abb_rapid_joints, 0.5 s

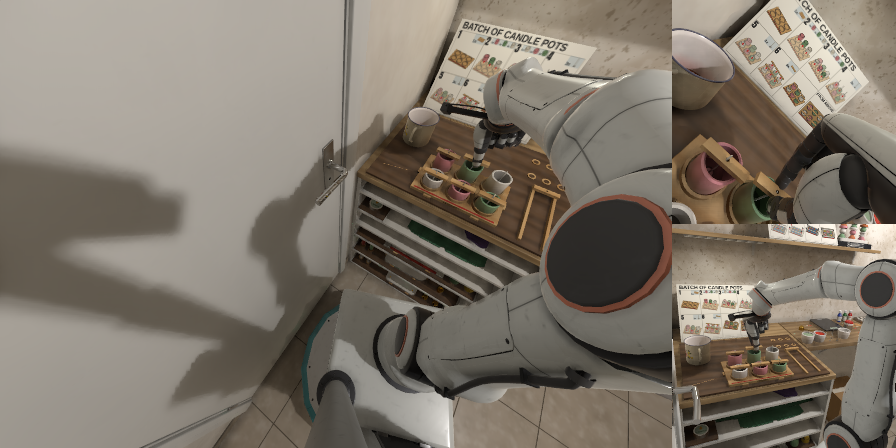R joints 8 -4 115 -44 41 23, 595 -139 109, -2 -20 -98, 92 -39 6, 1, tips 22 51 177, 22 84 178, 9 63 92, -15 60 81, -31 59 74. Torso joints 377. Camera 7 170 578, 50 11 -86, 21 -98 0
MoveAbsJ [7.7,-3.8,115.0,-43.9,41.0,22.9], vmax, fine, tool0;
g_MoveTo 1.3;
Set_thumb [21.6,50.8,176.5];
Set_index [22.4,83.5,178.3];
Set_middle [9.3,63.2,91.7];
Set_ring [-14.5,59.7,81.3];
Set_little [-30.9,58.9,73.8];
Set_torso [377.4];

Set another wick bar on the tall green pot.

MoveAbsJ [8.1,-3.0,115.4,-42.9,40.4,22.4], vmax, fine, tool0;
g_MoveTo 0.1;
Set_thumb [21.7,57.3,174.8];
Set_index [23.3,77.2,176.5];
Set_middle [9.2,63.0,91.8];
Set_ring [-14.7,59.4,81.2];
Set_little [-30.1,58.5,74.3];
